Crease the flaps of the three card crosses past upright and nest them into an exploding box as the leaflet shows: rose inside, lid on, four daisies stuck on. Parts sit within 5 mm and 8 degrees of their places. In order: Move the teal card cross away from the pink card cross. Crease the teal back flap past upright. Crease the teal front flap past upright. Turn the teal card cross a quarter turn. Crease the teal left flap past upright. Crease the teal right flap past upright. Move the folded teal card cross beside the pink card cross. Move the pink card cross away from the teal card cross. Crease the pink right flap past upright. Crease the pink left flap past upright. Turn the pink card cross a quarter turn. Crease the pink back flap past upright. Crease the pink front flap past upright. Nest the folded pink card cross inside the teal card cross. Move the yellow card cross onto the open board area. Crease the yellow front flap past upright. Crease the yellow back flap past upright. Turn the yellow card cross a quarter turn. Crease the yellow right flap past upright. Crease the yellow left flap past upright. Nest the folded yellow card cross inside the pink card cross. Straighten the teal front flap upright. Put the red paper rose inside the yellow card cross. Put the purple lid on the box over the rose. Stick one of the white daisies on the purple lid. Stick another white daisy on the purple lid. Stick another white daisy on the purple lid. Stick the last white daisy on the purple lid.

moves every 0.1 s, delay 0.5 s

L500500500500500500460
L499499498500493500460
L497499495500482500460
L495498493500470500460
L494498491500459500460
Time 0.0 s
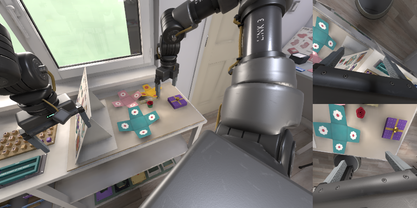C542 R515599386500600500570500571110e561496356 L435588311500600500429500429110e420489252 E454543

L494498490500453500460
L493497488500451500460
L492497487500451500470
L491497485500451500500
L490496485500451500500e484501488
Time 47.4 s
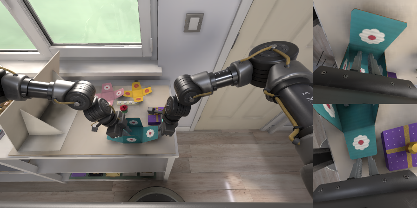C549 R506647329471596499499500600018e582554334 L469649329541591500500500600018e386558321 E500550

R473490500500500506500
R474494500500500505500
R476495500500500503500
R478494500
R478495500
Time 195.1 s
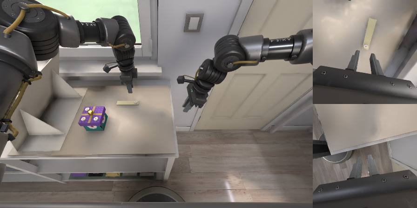C549 R536622348472596500501500600018e607534323 L471625379500600500500500600030e433534334 E500550

hold
hold
L500509500
L500519500
L500522500
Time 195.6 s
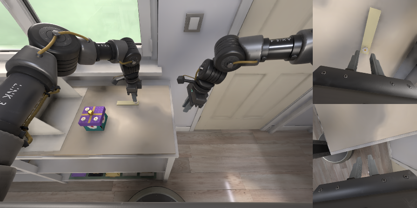C549 R536622348472596500501500600018e607534323 L473639380500600500500500600030e437544336 E500550

L501518500
L501510500
L500503499
hold
hold
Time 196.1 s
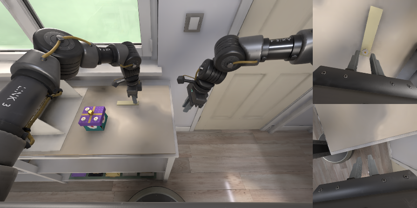C549 R536622348472596500501500600018e607534323 L473645380500600500500500600030e438549336 E500550

L500500500500500500485
hold
hold
hold
hold
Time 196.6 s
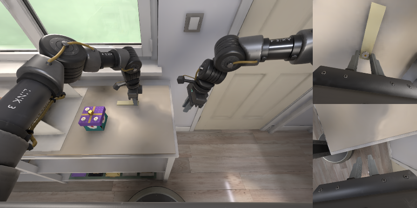C549 R536622348472596500501500600018e607534323 L473647380500600500500500600030e438551336 E500550

hold
L499498500500500499496
L495490497
L488481492500500500500
L476478484
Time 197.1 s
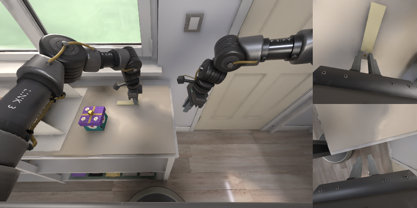C549 R536622348472596500501500600018e607534323 L473647380500600500500500600018e438551336 E500550

L466479477
L460480474e450479490
L460480473e453478487
L461480473
L461480473499499500500
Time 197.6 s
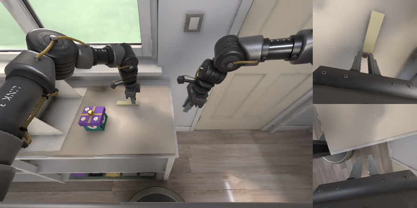C549 R535622348472596500501500600018e607534323 L467641376500600501500499600018e429545335 E500550

L460480474
L461481474
L468485478
L476488484
L488493492
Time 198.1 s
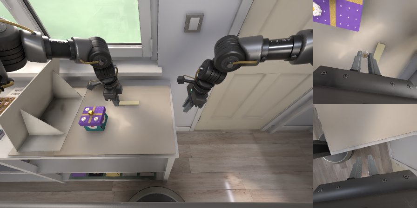C549 R536622348472596500501500600018e607534323 L447631363500600501499499600018e403535328 E500550

hold
L500500500
hold
L500501500
L499506500e502500501
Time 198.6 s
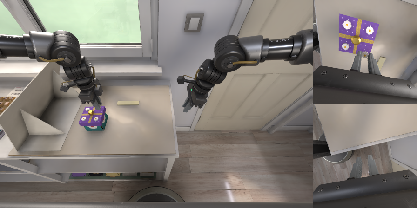C549 R536622348472596500501500600018e608534323 L432624354500600501499499600018e388530320 E500550

L499512500
L500512501
L500509500
L500507500
L500506499
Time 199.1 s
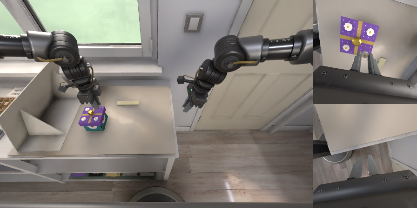C549 R536622348472596500501500600018e608534323 L432624353500600500499500600018e387530319 E500550

L500504500
hold
hold
L500500501
hold
